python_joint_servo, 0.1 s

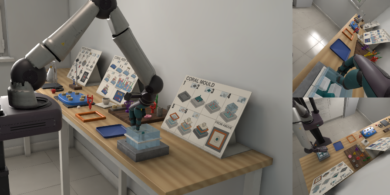R joints 9 48 -6 99 -127 -55 36, 495 13 94, 5 0 -100, -1 100 0, 0, tips 15 39 124, 24 53 125, 6 53 125, -10 43 56, -22 42 51. Torso joints 793. Base. Camera -187 -1133 573, 52 82 -25, 85 -53 3
arm.servo_j([0.154, 0.833, -0.096, 1.730, -2.216, -0.956, 0.625])
arm.gripper.move(0.000)
arm.move_thumb(0.015, 0.039, 0.124)
arm.move_index(0.024, 0.053, 0.125)
arm.move_middle(0.006, 0.053, 0.125)
arm.move_ring(-0.010, 0.043, 0.056)
arm.move_little(-0.022, 0.042, 0.051)
torso.move(0.793)
base.move(0.000, 0.000, 0.000)

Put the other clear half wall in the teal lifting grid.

arm.servo_j([0.152, 0.831, -0.097, 1.731, -2.217, -0.955, 0.627])
arm.move_thumb(0.015, 0.045, 0.122)
arm.move_index(0.023, 0.050, 0.124)
arm.move_middle(0.006, 0.050, 0.124)
arm.move_little(-0.021, 0.041, 0.052)
